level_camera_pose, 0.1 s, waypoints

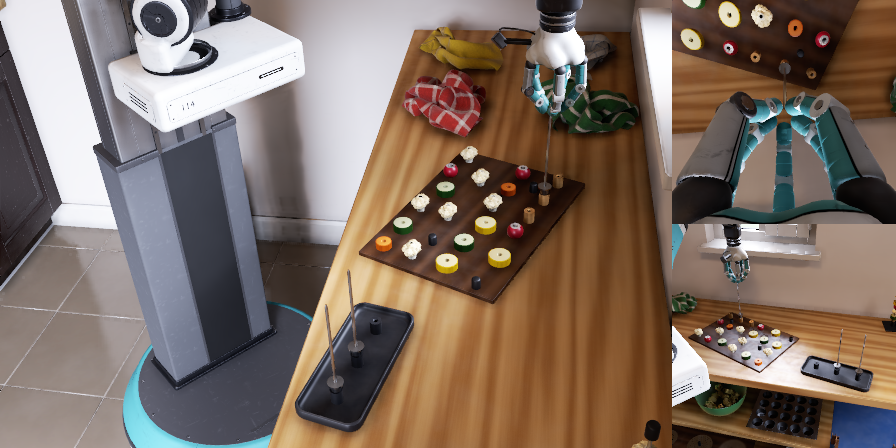R 330 746 1342, 0 100 0, 95 0 30, 16, tips 0 -17 147, 15 -5 147, 10 13 147, -9 13 146, -15 -5 147. Base. Camera 1797, -5 59 81, 100 8 0
R582687585500600500595500530016t500500500i500500500m500500500r500500500l500500500 B500500500

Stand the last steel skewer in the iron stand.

R582697585500600500595500530016t500499500r501501500 B500499500
